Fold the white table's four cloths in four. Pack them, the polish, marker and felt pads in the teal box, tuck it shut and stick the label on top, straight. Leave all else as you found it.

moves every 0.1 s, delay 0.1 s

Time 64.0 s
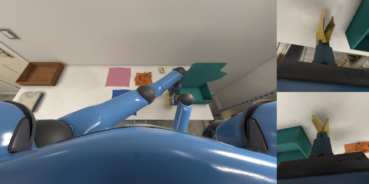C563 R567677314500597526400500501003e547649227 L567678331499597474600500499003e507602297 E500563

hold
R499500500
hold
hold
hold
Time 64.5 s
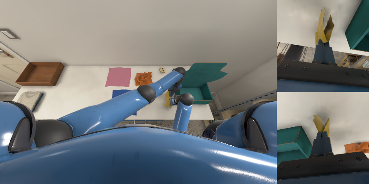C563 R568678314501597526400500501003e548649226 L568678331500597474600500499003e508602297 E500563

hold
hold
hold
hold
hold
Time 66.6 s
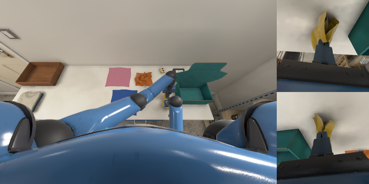C563 R562687314513596526401513502003e551648221 L562687331511596474599488499003e498617294 E500563

R486508499500500495500 L486508500500500495500
R485508499500500495500 L486508500500500496500
R485508500500500496500 L485508500500500496500
R485508500500500496500 L486508500500500495500
R485509500500500496500 L485509500500500495500
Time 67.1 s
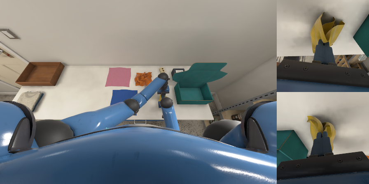C563 R554692314521594526402522502003e557648221 L554692331520594474598479499003e488627290 E500563

R485508500500500496500 L485509500500500496500
R486509500500500496500 L486509500500500495500
R485510500500500495500 L485510500500500495500
R485510500499500495500 L485510500500500495500
R485510500499499495500 L485511500500500495500
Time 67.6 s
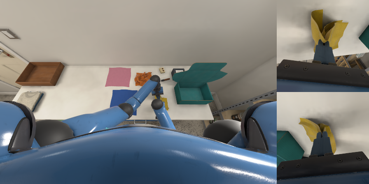C563 R546697314530592526405530502003e561649226 L546697331528592474596470499003e479634286 E500563

R485511500500500495500 L484511500500500495500
R485511499500500495500 L485510500500500495500
R486509499500500495500 L487509500500500495500
R488508500500500496500 L488508500500500495500
R489507500500500496500 L489507500500500496500
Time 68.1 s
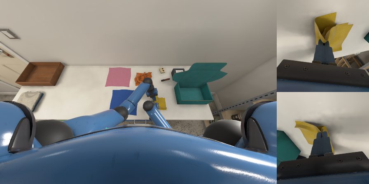C563 R538703314539589525408540502003e561650233 L538703332537589473592461499003e471639283 E500563

R490506499500500497500 L490507500500500496500
R491506500499500497500 L491506500500500497500
R492505500499500497500 L491505500500499497500
R492504500500500497500 L492504500501500497500
R493504500500500497500 L494504500500500497500
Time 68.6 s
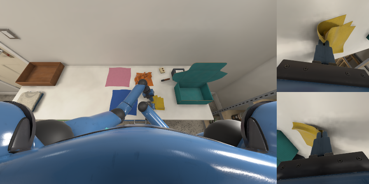C563 R533706314544586525411545501003e558651238 L533706332543586474589455499003e466642280 E500563

L497502500
L499501500
hold
hold
R500500500500500500510 L500499500501500500510
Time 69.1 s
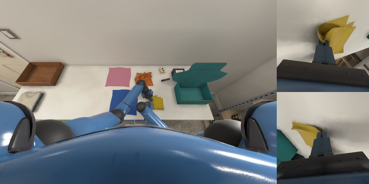C563 R531707314546585525412547501003e557651240 L531707332545585473588453499003e465642280 E500563

hold
L500500499500500500500
hold
R500499500500500500512 L500500500500500500511
hold
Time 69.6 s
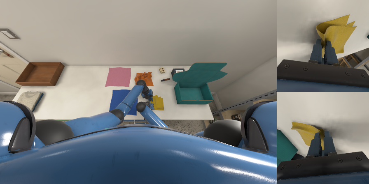C563 R531707314546585525412547501019e557651240 L531707331545586474589453499019e465643279 E500563

R498499500 L499499500
R495499500500500502500 L496498500500500502500
R493498500500500505500 L492497500500500505503
R490496500501500506500 L490496500500500506500
R489495499500500506504 L489495500500500506500
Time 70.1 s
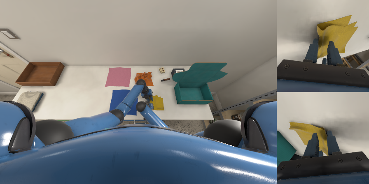C563 R529706314542587525410543501025e557651240 L529706332541588474591458499027e465643279 E500563

R490493499500500506500 L489493500500500506500
R492491500500500507510 L491491500500500507507
R494487498500500510500 L494487501500500511500
R496481496500500514510 L497481504500500514506
R497474493500500516500 L498474506500500516500
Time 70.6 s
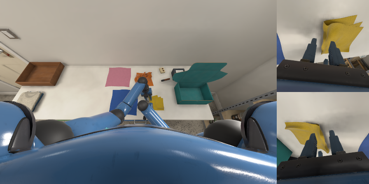C563 R524701314527593525404528501040e559651238 L524701332526593474596473499039e466642279 E500563

R498472492500500515500 L498471507499500515500
R498482495500500509500 L498481505499500509500
R499494499 L499494502
hold
L499500500
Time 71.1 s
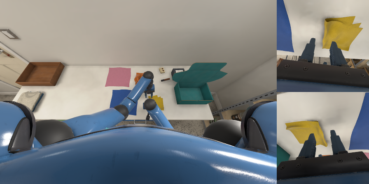C563 R523691311510596526401510501040e562650232 L523691335510596474599490499040e471638285 E500563

R499500500500499500500 L498500500501499500500
R494499499499494501500 L487499503501494502500
R488498499497488501500 L475498506502488503500
R484497500496485501500 L469498507503485503500
R484498501496485501497 L468498506502485503497
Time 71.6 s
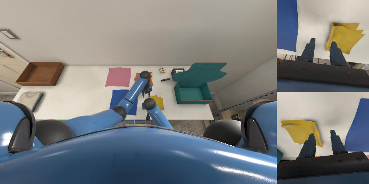C563 R519691311507597524401509489040e561650233 L516691337510597478599492511040e468640283 E500563

R485499502496485501500 L469498505502485504500
R486499502496485501500 L469499505503485504500
R487498501496485501500 L470500504503485504500
R487499501496485501500 L470500503502485504500
R486499502496486501500 L470499502502485503500
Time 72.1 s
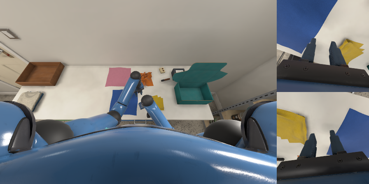C563 R512690312499599517408506460037e558651238 L499690340509599485592497539037e460644277 E500563

R487500503496486501500 L470499502502485503500
R487500503496485501500 L470500502503485504500
R489499503496485501497 L470500501503485504497
R490500503497485500500 L470500500502485503500
R490500504498484499500 L471500500501484502500
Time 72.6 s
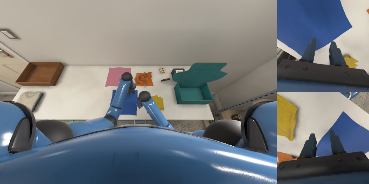C563 R505690314494599508423500436037e553651245 L482690341507600492577500564037e454647271 E500563

R490501505499484498500 L471501498500484502500
R490501507500484498500 L471502497500484502500
R491502508499484498500 L471502496501484502500
R491502510499484498500 L472502496501484502500
R491502511499484499500 L472503494501484502500
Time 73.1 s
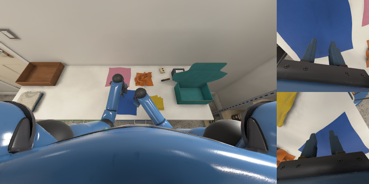C563 R500691317496600504447501415034e548651251 L466691339505600496553501585034e449649266 E500563

R491503511499484499500 L472503493501484503500
R492503512500484498500 L472504492501484503500
R492504512500484498500 L472504492501484502500
R493504513499484498500 L472504491501484502500
R493504514499485498500 L472504490501484502500
